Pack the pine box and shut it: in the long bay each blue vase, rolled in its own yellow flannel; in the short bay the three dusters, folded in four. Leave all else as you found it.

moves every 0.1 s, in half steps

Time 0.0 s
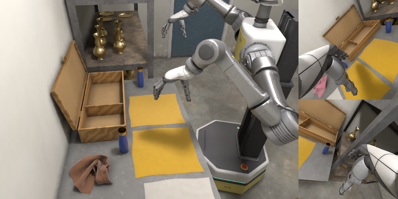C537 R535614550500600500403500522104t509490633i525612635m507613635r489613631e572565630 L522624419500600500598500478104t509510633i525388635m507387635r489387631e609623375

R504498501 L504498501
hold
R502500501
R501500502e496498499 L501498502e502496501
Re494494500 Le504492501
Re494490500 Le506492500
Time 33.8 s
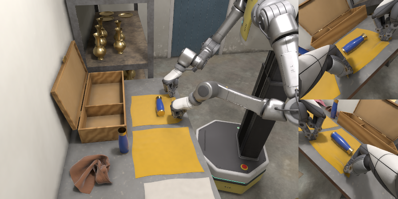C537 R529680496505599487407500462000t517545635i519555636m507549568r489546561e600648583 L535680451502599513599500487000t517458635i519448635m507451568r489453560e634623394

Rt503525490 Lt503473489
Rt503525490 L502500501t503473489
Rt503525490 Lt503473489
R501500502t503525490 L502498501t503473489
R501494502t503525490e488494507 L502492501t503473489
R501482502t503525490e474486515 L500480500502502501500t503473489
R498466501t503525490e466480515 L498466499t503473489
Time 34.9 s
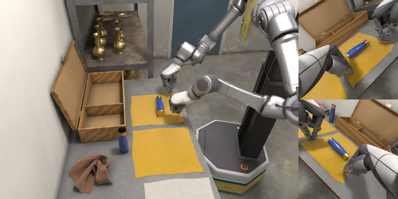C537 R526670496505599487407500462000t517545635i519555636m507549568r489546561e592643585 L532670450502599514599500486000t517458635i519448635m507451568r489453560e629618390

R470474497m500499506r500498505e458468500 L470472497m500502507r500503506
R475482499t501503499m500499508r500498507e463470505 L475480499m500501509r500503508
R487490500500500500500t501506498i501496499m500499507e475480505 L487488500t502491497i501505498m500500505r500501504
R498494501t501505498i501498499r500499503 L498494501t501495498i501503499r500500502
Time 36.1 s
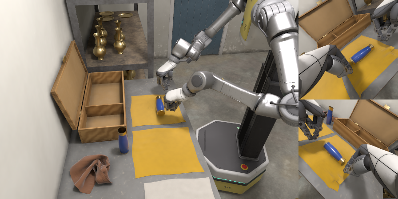C537 R521666495506599487407500462000t517544635i518557636m507547576r489544567e585637586 L526666449502599514599500486000t517456635i518444636m507453574r489455566e624616388

R512498502499500504500t496478501i498528502m500500503r500500503 L513498504499500504500t496526500i499476502m500500505r500501504
R520498502498500508500t495466499i498539500m500500505r500500504 L521498506500500508500t495532500i498464501m500500506r500501505
R529500502498500512500t495470499i499529499m500500502 L527500506498498512500t495529499i499475499m500500502
R535500502498502514500t497482498i500514497m500500502 L531500507500498515500i499483498m500500502
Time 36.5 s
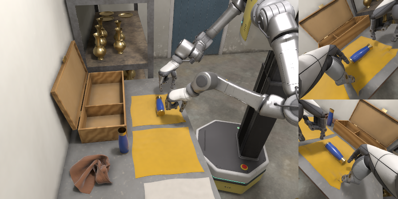C537 R524666495500599486408495462039t513514635i516591637m507547580r489544571e588640588 L530666450496599513599506487037t513486635i516412637m507453579r489456571e630618390

R537500503498502514500 L533500508500500515500t499507499
R533502502498502514500 L533502508498500514500
R531504501497500516500t500500501 L531504509497498516500
R529504500497500516500t500501500 L529506509499498516500t500499500i500500499
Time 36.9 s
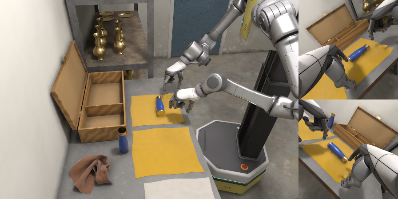C537 R530667495489598485408484464047t512507634i516594635m507547580r489544571e595644590 L536667452485598512598517487047t512493634i516406636m507453580r489456571e643623396

R529506502498500514500 L527506508500500515500
R527506502498502514500 L525506508500500515500
R525506501497502516500 L523506507500498515500
R523508501497500516500e524514511 L522508504499498516500
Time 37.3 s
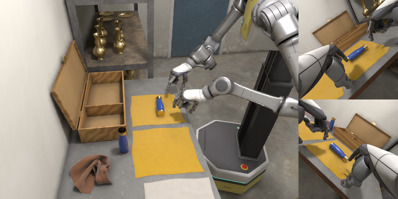C537 R535668495478596483410473465046t512509634i516594635m507547580r489544571e602648592 L540668453474596512595527488046t512492634i516406635m507453580r489456571e655628404

R521508500498500514500e522512511 L521508506499498516500
R518508501497502516500e525512508 L519508506497498516500
R518510501495502515500 L518510503498500514500
R516512501495500515500 L515510505500500515500
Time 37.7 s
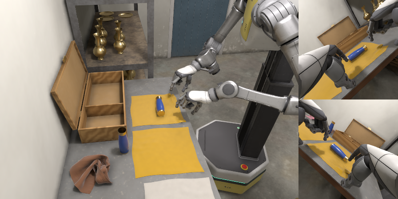C537 R539670495467593481414462466046t512509634i516594635m507547580r489544571e607651594 L544670454463592510592538488046t512492634i516406635m507453580r489456571e666631413

R514512502498500514500 L513512504499498516500
R512512502498502514500 L511512503499498516500
R512512502497502516500 L511512503500500515500
R510514501497500516500 L510512503500500515500
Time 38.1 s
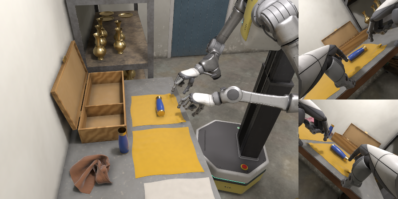C537 R541673495457588480418453468046t512509634i516594635m507547580r489544571e613653595 L545673454453588510587548488046t512492634i516406635m507453580r489456571e675634425

R508514502497500516500 L508514502499498516500
R506516502498502514500 L506516502497498516500
R506518502498500512500 L506518502498498512500
R502524501498500508500 L502526501500500506500
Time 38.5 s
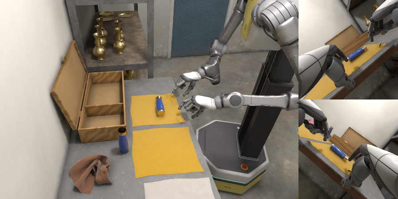C537 R541676495449583479423445469046t512509634i516594635m507547580r489544571e617655596 L546676455445583508582556489046t512492634i516406635m507453580r489456571e680638437

R500534500 L498532499
R496536499e499500498 L496536501
R496532501 L498534501
R498524501 L498522501
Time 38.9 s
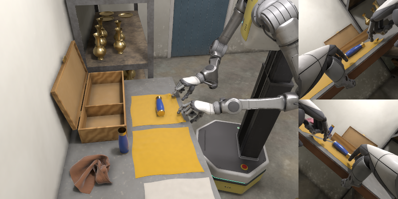C537 R541684495447582479424443469046t512509634i516594635m507547580r489544571e618655595 L545684454443582509581558489046t512492634i516406635m507453580r489456571e678640442

R501514502 L499512502
hold
hold
hold
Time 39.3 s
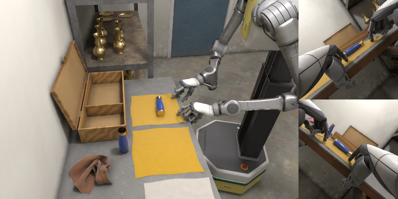C537 R540686495447582479424443469046t512509634i516594635m507547580r489544571e618655595 L545686454443582508581557489046t512492634i516406635m507453580r489456571e678641442

R502500501
R502502501 L501500502
R502504501 L502504501
R501504502 L502504501
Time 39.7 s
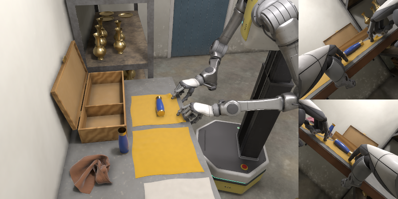C537 R540687495447582478424443469046t512509634i516594635m507547580r489544571e618655595 L545686454443582509581557489046t512492634i516406635m507453580r489456571e677641443

R501504502 L502502501
L501502502
hold
Ri500498500
Ri500498501 Li500501501
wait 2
